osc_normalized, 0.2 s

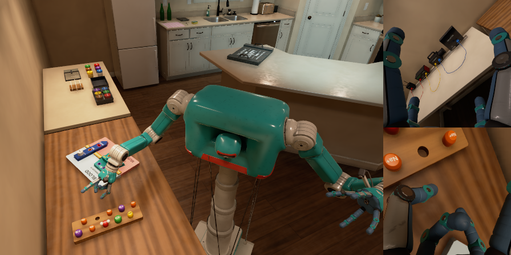R 417 -495 946, 61 -18 -77, -29 -96 -1, 37, tips 0 -25 124, 94 0 110, 0 25 124, 17 0 79. L 289 462 1253, 75 -65 -14, -66 -75 -3, 126, tips 0 73 123, 73 0 123, 0 -73 123, -73 0 123. Base. Camera 962 237 1904, -74 -35 -57, -45 89 3

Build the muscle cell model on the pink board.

[0.148, 0.242, -0.005, -0.005, 0.000, 0.170, 0.41, 0.000, 0.000, 0.000, 0.000, 0.000, 0.000, 0.000, 0.000, 0.000, 0.000, 0.000, 0.000, 0.000, 0.000, 0.000, 0.000, 0.000, 0.000, -1.00, 0.000, 0.000, 0.000, 0.000, 0.000, 0.000, 0.000, 0.000, 0.000, 0.000, 0.000, 0.000, 0.000, 0.000, 0.000]
